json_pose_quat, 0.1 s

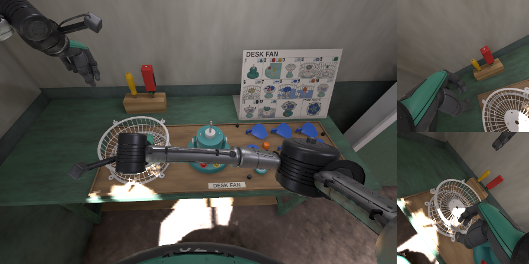R 352 173 968, 1 -1 -100, 92 39 0, 23, tips 15 28 124, 24 67 125, 6 67 125, -10 40 66, -21 39 60. L 532 310 1134, 0 -1 -100, -97 -26 0, 17, tips 16 -32 123, 23 -64 125, 6 -65 124, -10 -40 64, -21 -40 58. Base. Head 0 49. Camera 88 1 1426, 64 0 -77, 0 -100 0
{"right": {"position": [0.352, 0.173, 0.968], "rotation": [0.007, 0.554, 0.832, -0.002], "gripper": 0.023, "thumb": [0.015, 0.028, 0.124], "index": [0.024, 0.067, 0.125], "middle": [0.006, 0.067, 0.125], "ring": [-0.010, 0.040, 0.066], "little": [-0.021, 0.039, 0.060]}, "left": {"position": [0.532, 0.310, 1.134], "rotation": [0.003, 0.794, -0.609, 0.001], "gripper": 0.017, "thumb": [0.016, -0.032, 0.123], "index": [0.023, -0.064, 0.125], "middle": [0.006, -0.065, 0.124], "ring": [-0.010, -0.040, 0.064], "little": [-0.021, -0.040, 0.058]}, "base": [0.000, 0.000, 0.000], "head": [0.000, 0.850]}

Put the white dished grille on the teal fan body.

{"right": {"position": [0.351, 0.182, 0.965], "rotation": [0.001, 0.558, 0.830, 0.003], "gripper": 0.026, "thumb": [0.015, 0.027, 0.124], "index": [0.024, 0.067, 0.126], "middle": [0.006, 0.067, 0.126], "little": [-0.021, 0.040, 0.059]}, "left": {"position": [0.543, 0.297, 1.082], "rotation": [0.001, 0.807, -0.591, 0.005], "gripper": 0.026, "thumb": [0.015, -0.026, 0.124], "index": [0.024, -0.067, 0.125], "middle": [0.006, -0.068, 0.125], "ring": [-0.010, -0.041, 0.066], "little": [-0.021, -0.040, 0.059]}, "head": [0.001, 0.849]}
